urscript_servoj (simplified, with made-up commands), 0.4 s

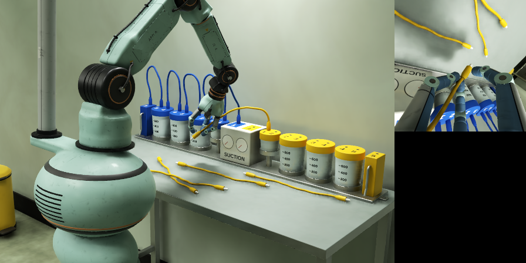R joints 2 39 102 36 43 -121, 499 83 134, -2 40 -92, 0 92 40, 19, tips 0 -10 147, 29 17 146, -9 5 147. Torso joints 315. Base. Camera -986 -1175 676, 73 63 -27, 65 -76 0
servoj([0.0348, 0.6829, 1.7753, 0.6342, 0.7450, -2.1111])
rq_move(220)
set_thumb([0.000, -0.010, 0.147])
set_index([0.029, 0.017, 0.146])
set_middle([-0.009, 0.005, 0.147])
set_torso([0.315])
set_base([0.000, 0.000, 0.0000])

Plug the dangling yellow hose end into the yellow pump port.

servoj([0.0288, 0.6854, 1.7824, 0.6419, 0.7350, -2.1151])
rq_move(221)
set_middle([-0.008, 0.005, 0.147])
